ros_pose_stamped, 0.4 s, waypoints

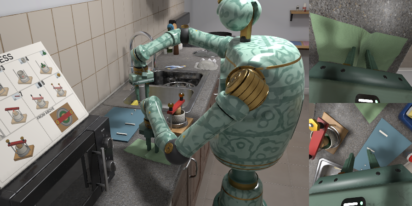R 485 -188 185, 0 0 -100, 78 62 0, 38. L 397 6 13, 0 1 -100, -95 32 0, 30. Base. Camera 128 1126 726, 20 -90 -39, -98 -21 -4
right_pose: {position: {x: 0.4852, y: -0.1878, z: 0.1853}, orientation: {x: -0.436, y: -0.900, z: 0.000, w: 0.001}}
right_gripper: {position: 0.0384}
left_pose: {position: {x: 0.3972, y: 0.0063, z: 0.0135}, orientation: {x: -0.581, y: 0.814, z: 0.002, w: 0.003}}
left_gripper: {position: 0.0296}
base: {forward: 0.0000, left: 0.0000, turn_left: 0.000}

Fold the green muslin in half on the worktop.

right_pose: {position: {x: 0.4853, y: -0.1873, z: 0.1854}, orientation: {x: -0.429, y: -0.903, z: -0.003, w: 0.004}}
left_pose: {position: {x: 0.3973, y: 0.0067, z: 0.0093}, orientation: {x: -0.583, y: 0.812, z: 0.000, w: 0.002}}
left_gripper: {position: 0.0237}
base: {forward: -0.0002, left: 0.0001, turn_left: 0.000}
